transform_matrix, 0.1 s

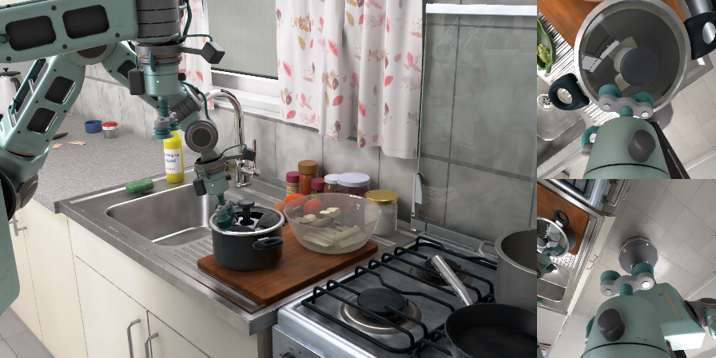R 456 49 383, 0 0 -100, 0 -100 0, 40. L 489 377 110, 23 -2 -97, -11 -99 -1, 40. Camera 679 -817 603, -7 94 -32, 100 7 -3
right matrix: 1.000 0.000 0.000 0.456 0.000 -1.000 0.000 0.049 0.000 0.000 -1.000 0.383; gripper: 0.040
left matrix: 0.966 -0.115 0.233 0.489 -0.113 -0.993 -0.021 0.377 0.233 -0.006 -0.972 0.110; gripper: 0.040

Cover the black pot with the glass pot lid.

left matrix: 0.966 -0.115 0.233 0.488 -0.113 -0.993 -0.020 0.378 0.234 -0.007 -0.972 0.115
